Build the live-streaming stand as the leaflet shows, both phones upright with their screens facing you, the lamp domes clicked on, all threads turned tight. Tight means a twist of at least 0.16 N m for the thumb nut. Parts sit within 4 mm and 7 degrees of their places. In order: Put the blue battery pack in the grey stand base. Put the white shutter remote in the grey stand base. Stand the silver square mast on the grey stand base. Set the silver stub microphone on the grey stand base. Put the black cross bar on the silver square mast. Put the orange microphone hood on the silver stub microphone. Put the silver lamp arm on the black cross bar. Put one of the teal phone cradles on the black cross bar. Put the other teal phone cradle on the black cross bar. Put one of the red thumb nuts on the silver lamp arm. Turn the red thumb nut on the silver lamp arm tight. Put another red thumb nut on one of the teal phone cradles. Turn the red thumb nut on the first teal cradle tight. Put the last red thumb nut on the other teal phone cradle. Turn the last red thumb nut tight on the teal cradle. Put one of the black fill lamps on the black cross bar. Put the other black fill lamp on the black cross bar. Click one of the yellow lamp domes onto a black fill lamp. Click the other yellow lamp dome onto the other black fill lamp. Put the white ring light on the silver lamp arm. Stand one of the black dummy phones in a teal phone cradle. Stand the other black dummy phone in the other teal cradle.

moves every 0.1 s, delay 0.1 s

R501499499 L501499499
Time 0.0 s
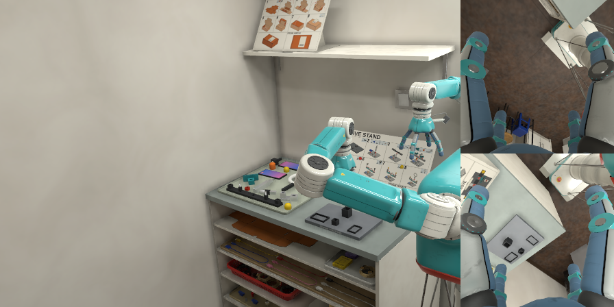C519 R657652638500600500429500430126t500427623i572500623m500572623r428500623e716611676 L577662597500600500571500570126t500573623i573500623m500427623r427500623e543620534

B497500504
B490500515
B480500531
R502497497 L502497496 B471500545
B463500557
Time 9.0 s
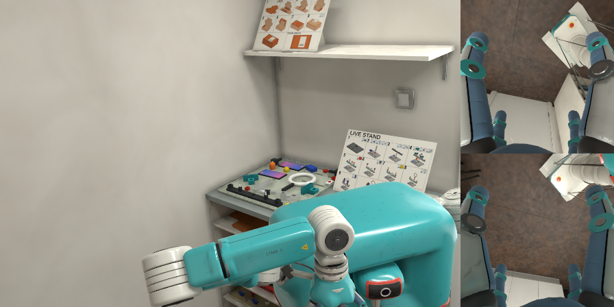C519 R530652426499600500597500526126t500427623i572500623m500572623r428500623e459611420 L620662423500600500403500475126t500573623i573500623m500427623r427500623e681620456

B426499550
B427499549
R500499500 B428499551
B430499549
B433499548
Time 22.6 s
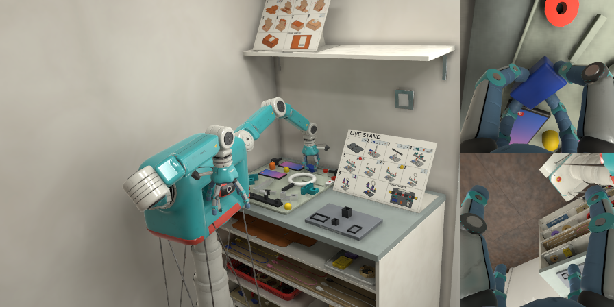C519 R480652571499600500554500584126t500427623i572500623m500572623r428500623e431611521 L585729809502600500541499409054t500533622i521500623m500466622r478500623e537633773

L500481497499502501500
L502478484496509503500
L504479468493517506500
L504484454491525508500
L503491445489529508500
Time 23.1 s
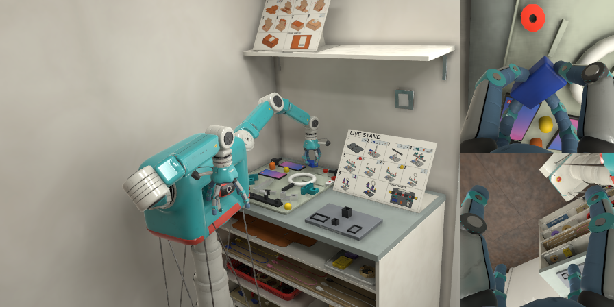C519 R480652571500600500554500584126t500427623i572500623m500572623r428500623e431611521 L586720802497600494528495404054t500533622i521500623m500466622r478500623e534628772

L501495442489531508500
L499497441489531507500
L497498440489532506500
L496499440490533504500
L495500441491533503500
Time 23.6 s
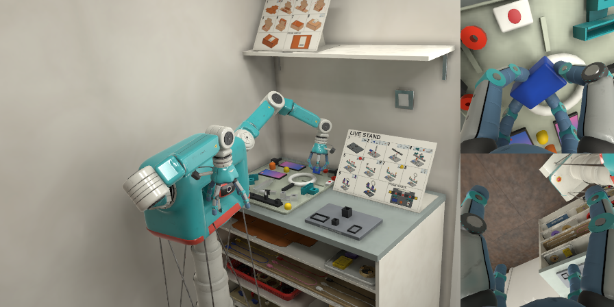C519 R480652571500600500554501584126t500427623i572500623m500572623r428500623e431611521 L586717770477596482473476407054t500533622i521500623m500466622r478500623e536628771

L493500441491533502500i471500482r530500481
L491499441491534501500
L491499442492534499500
L490499441492534498500
L490498441493534497500
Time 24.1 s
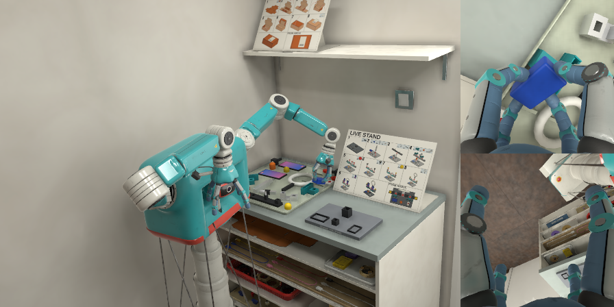C519 R480652571500600500554500584126t500427623i572500623m500572623r428500623e431611521 L582717738465593487424464446054t500533622i521500623m500466622r478500623e542631768

L489498442493534495500e517509487
L487498442493535493500e518510485
L487498443494535492500e519511483
L486498443494535491500e521512479
L486497443494534489500
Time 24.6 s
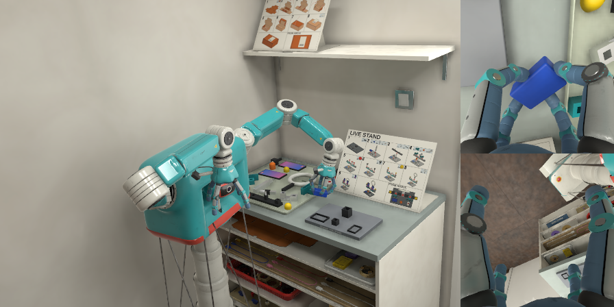C519 R480652571500600500554500584126t500427623i572500623m500572623r428500623e431611521 L577716706471596498405471510054t500533622i521500623m500466622r478500623e552637761

L485497445494533488500
L486499449494530488500
L487502456495526488500
L490506468496519491500
L493509480497512494500
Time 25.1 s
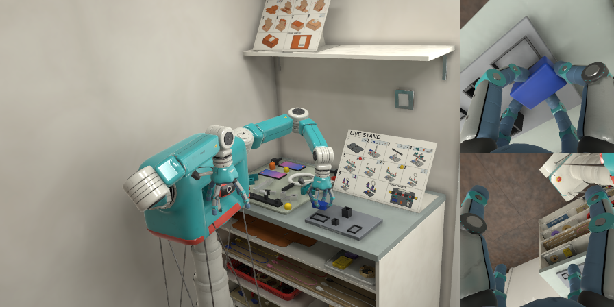C519 R480652571500600500554500584126t500427623i572500623m500572623r428500623e431611521 L570717678493600500424494564054t500533622i521500623m500466622r478500623e563645747

L496506491
L498501498500501499500
L500499501500500500500
hold
hold
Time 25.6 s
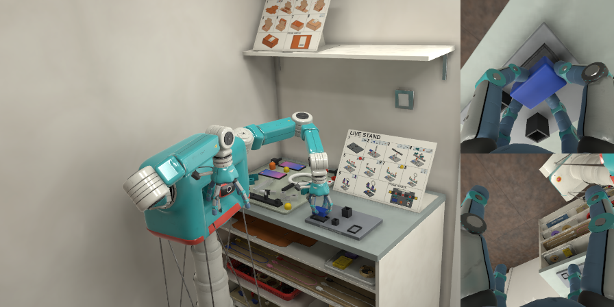C519 R480652571500600500554500584126t500427623i572500623m500572623r428500623e431611521 L569720672498600498431500572054t500533622i521500623m500466622r478500623e565648744

hold
hold
L499499501
hold
Lt500479491i472500483r530500482
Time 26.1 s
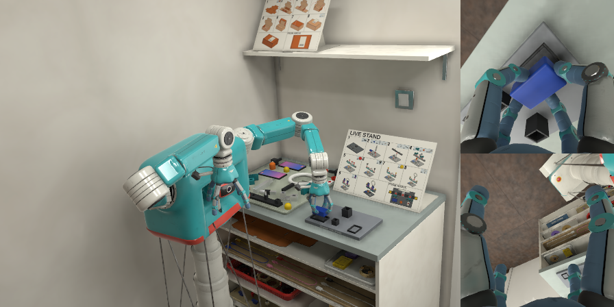C519 R480652571499600500554500584126t500427623i572500623m500572623r428500623e431611521 L569720672498600498431500572054t500533622i521500623m500466622r478500623e565648744

L499498501
hold
hold
L498500499502500497500
L497502499503500495500
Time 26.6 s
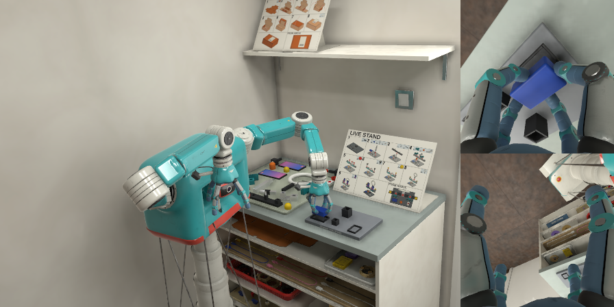C519 R480652571500600500554500584126t500427623i572500623m500572623r428500623e431611521 L569720673498600498431500572054t500533622i521500623m500466622r478500623e565648744

L497503499
L498504500
L499506501
L500506500
L500503500
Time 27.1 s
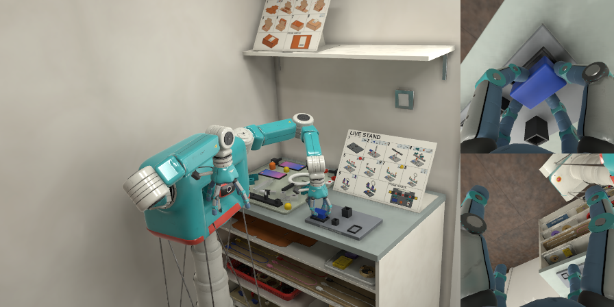C519 R480652571500600500554500584126t500427623i572500623m500572623r428500623e431611521 L568722672502600501431501572054t500533622i521500623m500466622r478500623e566650742

L499501501
L499502501
L500503501
hold
hold
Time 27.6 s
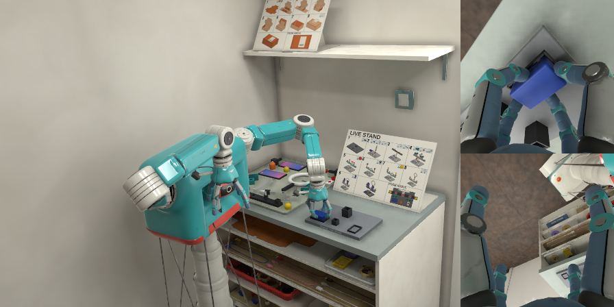C519 R480652571500600500554500584126t500427623i572500623m500572623r428500623e431611521 L568725672502600500431501572054t500533622i521500623m500466622r478500623e566651742

Lt500484495i478500489m500525491r523500488
Lt500494499i492500497m500509498r509500497
L500498500t500501500i501500500m500499500r499500500
Lt500502500i502500500m500498500r498500500
L499497500t500503500i503500500m500497500r497500500
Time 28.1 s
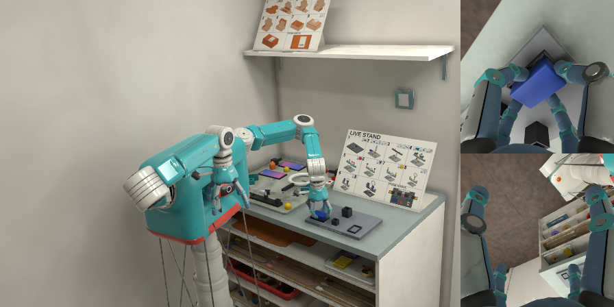C519 R480652571500600500554500584126t500427623i572500623m500572623r428500623e431611521 L568725672502600500431501572056t500534622i522500623m500465623r477500623e566651742

Lt500504500i503500500m500497500r497500500
L499494500t500511500i519500500m500490500r482500499
L500492501t500508500m500492500
L500490501t500503501m500497501r486500500
L499489500
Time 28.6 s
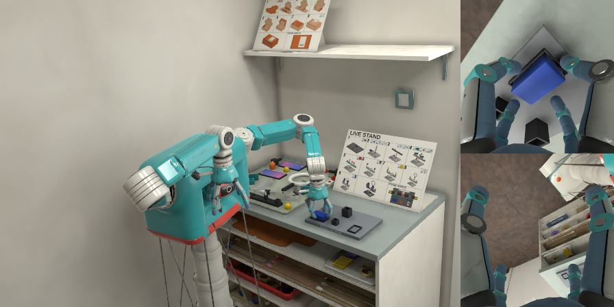C519 R480652571500600500554500584126t500427623i572500623m500572623r428500623e431611521 L568723672502600501431501572074t500544622i536500623m500456623r463500623e566650742

L499492500m500501500
Lr499500500
hold
hold
R499498501
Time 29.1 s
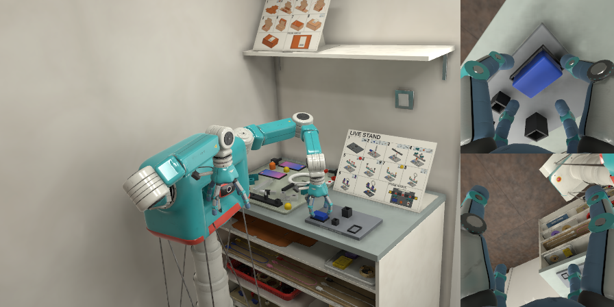C519 R480652571500600500554500584126t500427623i572500623m500572623r428500623e431611521 L568720672502600501431501572073t500543623i543500623m500457623r457500623e565648743

R499496501e503502498 Le501496498
R499492500e506503497 Le501494498
R499490500e506500497 Le501495498
R499487500e505496498 L499501500e501496498
R499484501e505493498 Le501494497
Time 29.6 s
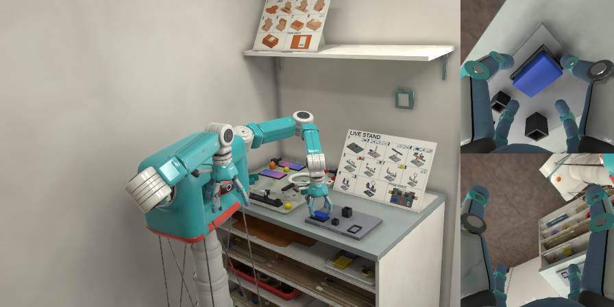C519 R480649571500600500554500584126t500427623i572500623m500572623r428500623e433611520 L568720672502600501431501572073t500543623i543500623m500457623r457500623e566646742

R500483501e505491498 Le500493498
R500481500e505489498 Le500492498
R499480500e504487498 Le500492497
R499479501e504486499 Le500491497
R499478501e504486499 L499499501e500492497
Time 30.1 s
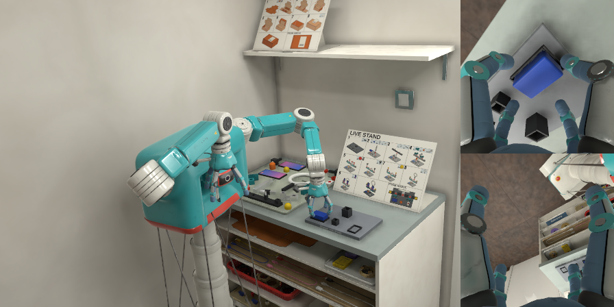C519 R480640571500600500554500584126t500427623i572500623m500572623r428500623e435606519 L568720672502600501431501572073t500543623i543500623m500457623r457500623e566642741

R499478500e504486499 Le499492497
R499479500e503485499 Le500491496
R499481501e504486499 Le500492496
R500482501e504488499 Le499493497
R500484500e503490499 Le499494497
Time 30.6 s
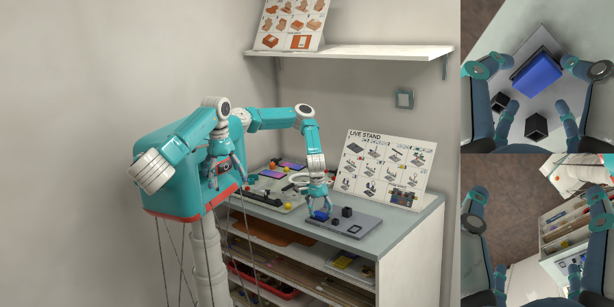C519 R480629571500600500554500584126t500427623i572500623m500572623r428500623e437598519 L568720672502600501431501572073t500543623i543500623m500457623r457500623e566637739

R499487500e503492499 Le499495498
R499489501
R499492501e503497500 L500498501e500497499
Re503501500
hold
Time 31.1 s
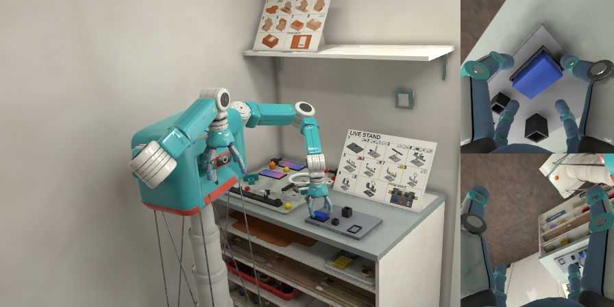C519 R480623571500600500554500584126t500427623i572500623m500572623r428500623e439594519 L568720672502600500431501572073t500543623i543500623m500457623r457500623e565635738

R499498500
hold
hold
L500497502t500499500i499500500m500501500r501500500
L504493511501496501500t500495500i495500500m500505500r505500500
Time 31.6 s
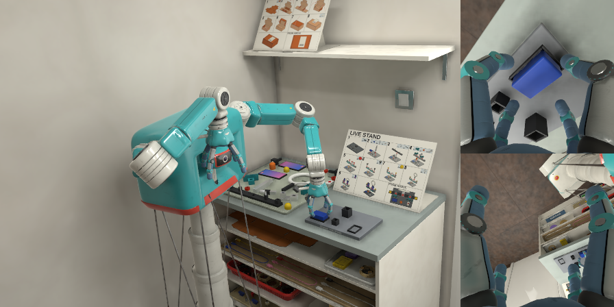C519 R480622571500600500554500584126t500427623i572500623m500572623r428500623e439594519 L568720672502600500431501572073t500543623i543500623m500457623r457500623e565635738

L508489523501492503500
L511488539501488506500t500495500i495500500m500505500r505500500
L511489551501485507500t500495500i495500500m500505500r505500500
L508491555501483507500i495500500m500505500r505500500
L505493557501482506500t500496499i495500499m500505499r505500499
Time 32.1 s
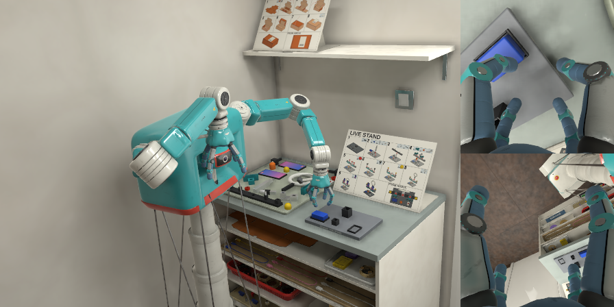C519 R480622571500600500554500584126t500427623i572500623m500572623r428500623e439594519 L572716688494600502420494559061t500537623i537500623m500462623r462500623e561627749

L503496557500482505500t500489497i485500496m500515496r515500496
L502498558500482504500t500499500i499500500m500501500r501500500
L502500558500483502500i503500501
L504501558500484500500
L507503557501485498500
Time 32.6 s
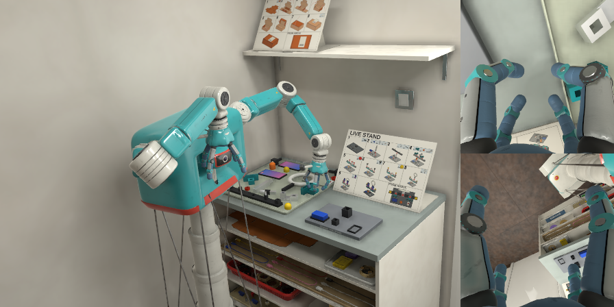C519 R480622571500600500554500584126t500427623i572500623m500572623r428500623e439594519 L574715719485599498405487529049t500532623i531500622m500469622r469500623e548615765

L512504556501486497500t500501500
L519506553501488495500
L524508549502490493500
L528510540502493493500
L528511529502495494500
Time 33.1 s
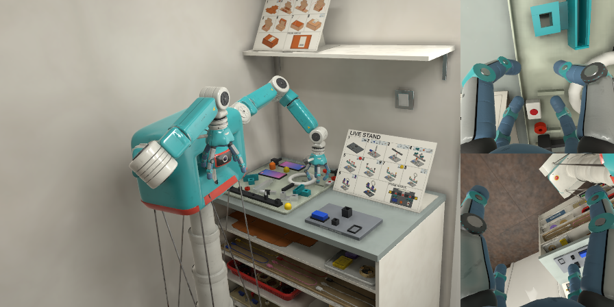C519 R480622571500600500554500584126t500427623i572500623m500572623r428500623e439594519 L582718749493600497400493505054t500534623i534500623m500466623r467500623e542610770

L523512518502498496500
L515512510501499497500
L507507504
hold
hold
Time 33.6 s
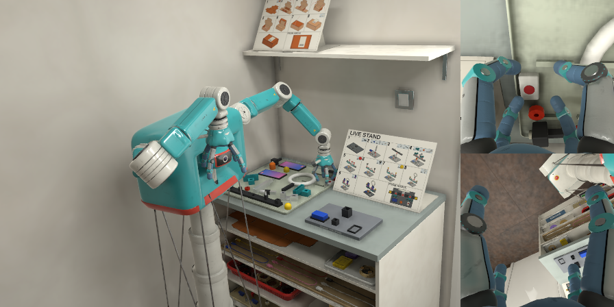C519 R480622571500600500554500584126t500427623i572500623m500572623r428500623e439594519 L592725758500600499400500499054t500534623i534500623m500466623r467500623e544617769

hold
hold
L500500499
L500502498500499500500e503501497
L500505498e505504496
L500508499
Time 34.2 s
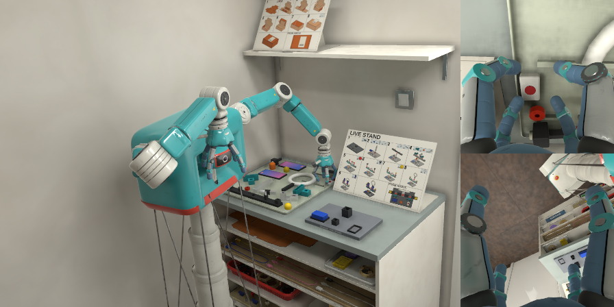C519 R480622571500600500554500584126t500427623i572500623m500572623r428500623e439594519 L593725758500600499400500499054t500534623i534500623m500466623r467500623e545617768

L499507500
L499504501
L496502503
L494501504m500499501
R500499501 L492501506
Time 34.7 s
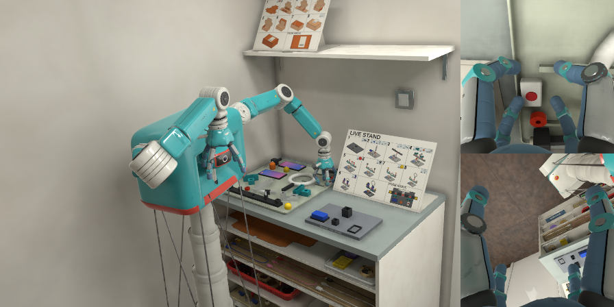C519 R480622571500600500554500584126t500427623i572500623m500572623r428500623e439594519 L593728757501600499400501499054t500534623i534500623m500467622r467500623e546619768

L492501506
L492501506m500500501
L492501506
L494501504
L496500502m500501501
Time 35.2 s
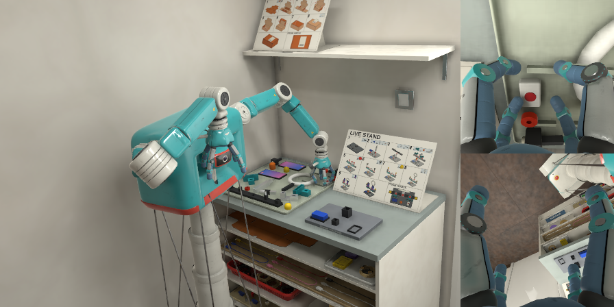C519 R480623571500600500554500584126t500427623i572500623m500572623r428500623e439594519 L589728760501600499400501499055t500534623i534500623m500465623r467500623e544617769

L498499501
L500496501m500502501
L509494505
L518492508m500501500
L514494506m500500499
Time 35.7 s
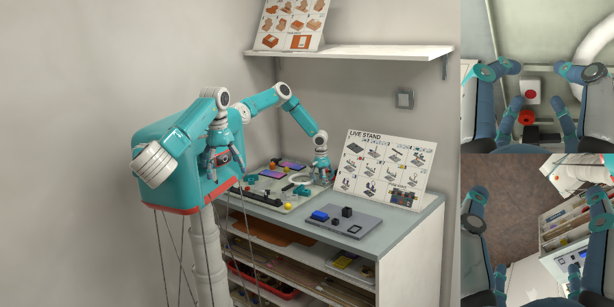C519 R480622571500600500554500584126t500427623i572500623m500572623r428500623e439594519 L590727761501600499400501499054t500534623i534500623m500466624r467500623e544617769

hold
hold
hold
L500501501r499500500
L502503501500499500500
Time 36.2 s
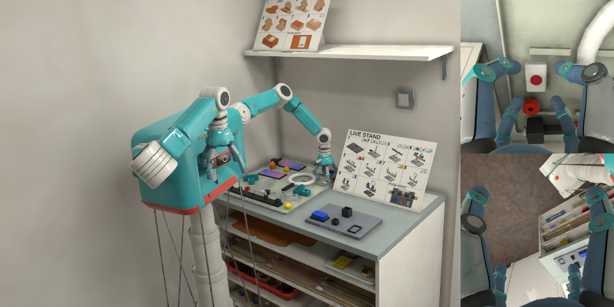C519 R480622571500600500554500584126t500427623i572500623m500572623r428500623e439594519 L594726763500600499400500499054t500534623i534500623m500466623r467500623e545618768

L501506500
L500508500
L499508500
L500506500
hold
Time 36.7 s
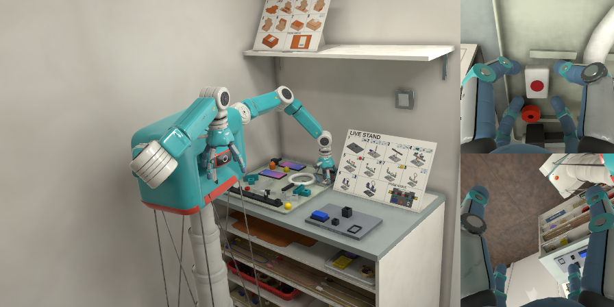C519 R480622571500600500554500584126t500427623i572500623m500572623r428500623e439594519 L595730763500600499400500498054t500534623i534500623m500466623r466500623e546622768

hold
hold
Lt500495500i495500500m500505500r505500500
hold
Lt500495500m500505500r505500500
Lt500495500i495500500m500505500r505500500
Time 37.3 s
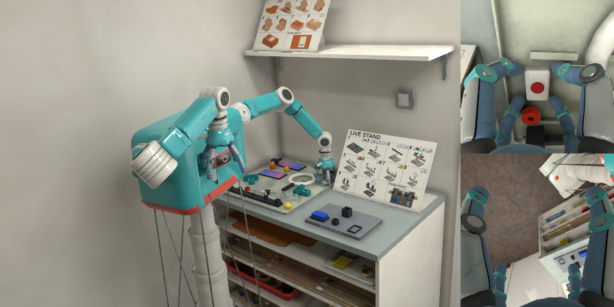C519 R480622571500600500554500584126t500427623i572500623m500572623r428500623e439594519 L595730763500600499400500498048t500530623i531500623m500469623r469500623e546622767

L499499501t500495500i495500500m500505500r505500500
Lt500499500i498500500m500505500r505500500
Lt500497499i496500499m500505499r504500499
Lt500492497i488500496m500512496r512500496
Lt500486495i481500492m500519492r519500492
Lt500486494i480500491m500520491r520500491
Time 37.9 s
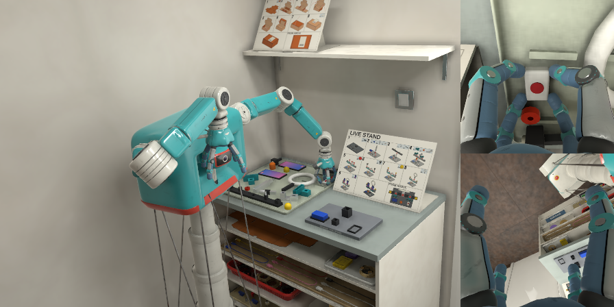C519 R480622571500600500554500584126t500427623i572500623m500572623r428500623e439594519 L595730763500600499400500498040t500526623i527500623m500473624r473500623e546622768

L500497500i481500492
L500494500r518500492
L500488500
L499483500
L493480495
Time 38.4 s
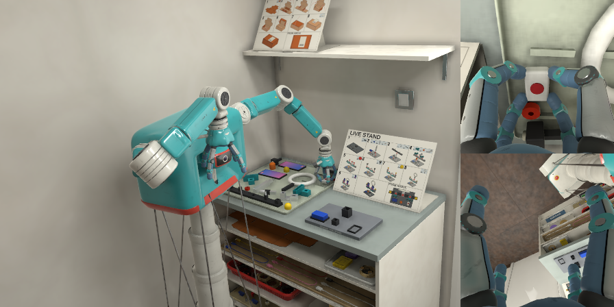C519 R480622571500600500554500584126t500427623i572500623m500572623r428500623e439594519 L595727763500600499400500498037t500525623i526500622m500475623r475500623e546621768

L482480487
L476481474
L477482459500501501500
L483484448
L489487443
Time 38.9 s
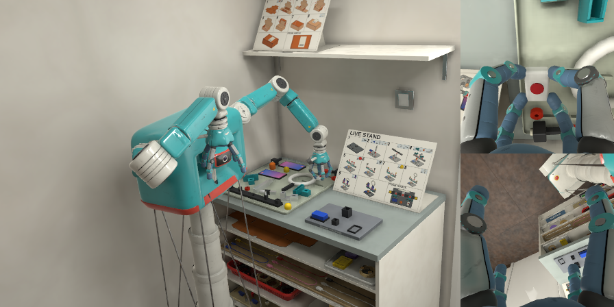C519 R480622571500600500554500584126t500427623i572500623m500572623r428500623e439594519 L585717749500600499400500499037t500525623i526500622m500475623r475500623e542610770

L495488441
L499489439500500500500
L502491439e522515480
L505492439e525518475
L507493438500501500500
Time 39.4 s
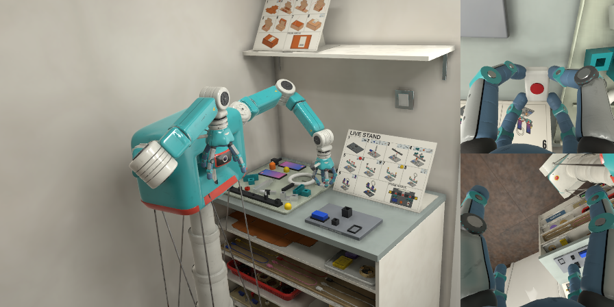C519 R480622571500600500554500584126t500427623i572500623m500572623r428500623e439594519 L585712716500600500400500499037t500525623i526500622m500475623r475500623e549614764

L507494439
L508496440
L509498440
L510500440
L510502441
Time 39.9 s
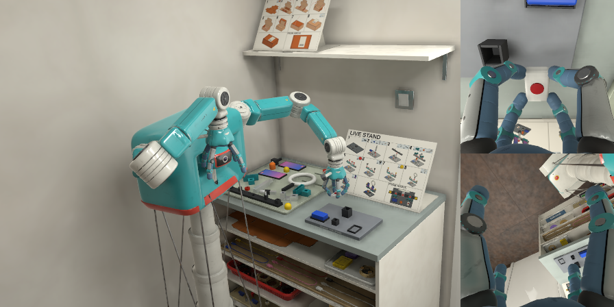C519 R480622571500600500554500584126t500427623i572500623m500572623r428500623e439594519 L590710683499600500400499500037t500525623i526500622m500475623r475500623e563625746

L509505441499501499500
L509508442
L508511446500501500500
L506514453500501500500
L503516464
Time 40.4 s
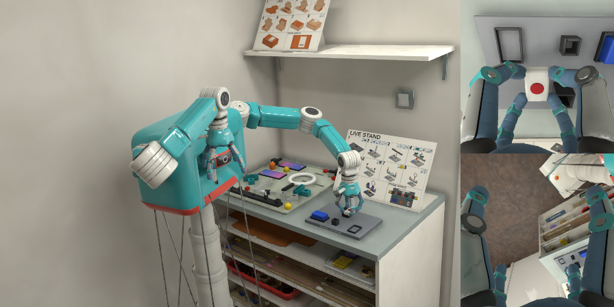C519 R480622571500600500554500584126t500427623i572500623m500572623r428500623e439594519 L596715652499600500400499502037t500525623i526500622m500475623r475500623e570636718

L501516476
L500511487
L500504495
L500500499500501499500
L500498501
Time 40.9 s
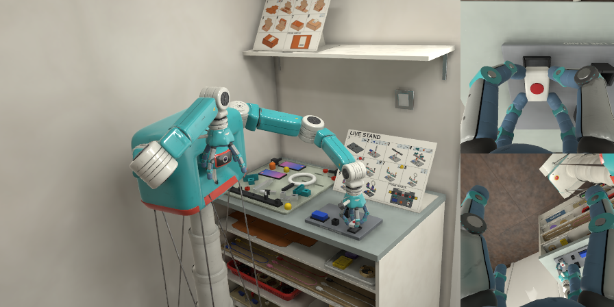C519 R480622571500600500554500584126t500427623i572500623m500572623r428500623e439594519 L597721642500600500400500502037t500525623i526500622m500475623r475500623e569642705

L499498501
L499499501
L499502500
L499504500
L499505500500501499500
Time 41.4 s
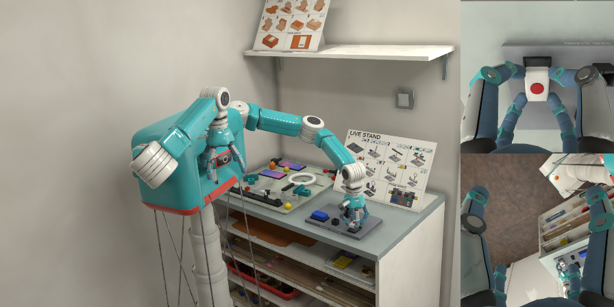C519 R480622571500600500554500584126t500427623i572500623m500572623r428500623e439594519 L597722642500600500400500503037t500525623i526500622m500475623r475500623e569642704

L499505500
L499505501500500500500
L499504501
hold
hold
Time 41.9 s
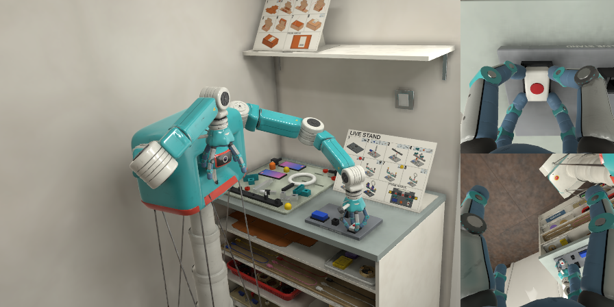C519 R480622571500600500554500584126t500427623i572500623m500572623r428500623e439594519 L596725642501600500400501503037t500525623i526500622m500475623r475500623e568644704

L500500500
hold
L499500501
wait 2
L499499501t500494498i491500497m501510497r509500497
Lt500501500i499500500m500501500r501500500
L499498501t500501500i501500500m500499500r499500500
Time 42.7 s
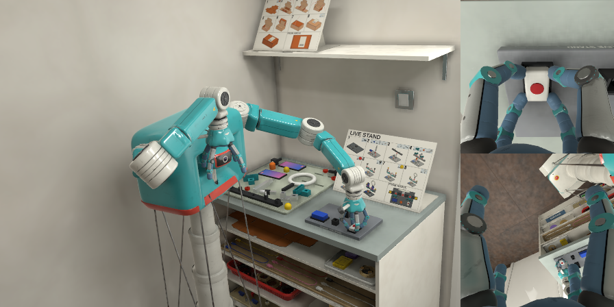C519 R480622571500600500554500584126t500427623i572500623m500572623r428500623e439594519 L596725642501600500400501503037t500525623i526500622m500474623r474500623e568644703

L500497500t500502500i503500500m500497500r498500500
L500492500t500503500i503500500m500497500r497500500
L498485502t500508500i508500500m500492500r492500500
L492479513499498502500t500508500i508500500m500491500r491500500
L484477525497497505500t500505500i505500500m500494500r494500500
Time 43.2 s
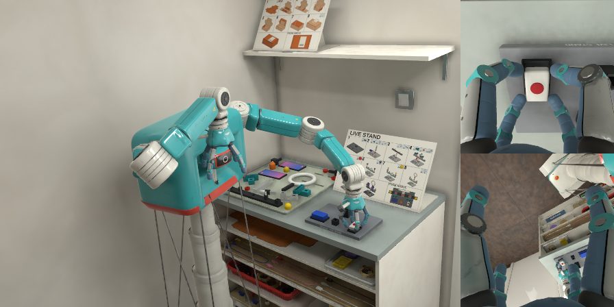C519 R480623571499600500554500584126t500427623i572500623m500572623r428500623e439594519 L596722642501600500400501503047t500530623i531500623m500470623r470500623e569643705

L477481538496495507500m500498500r498500500
L472486547495493509500
L470490551495491509500
L469492552495490509500
L468494553495488509500
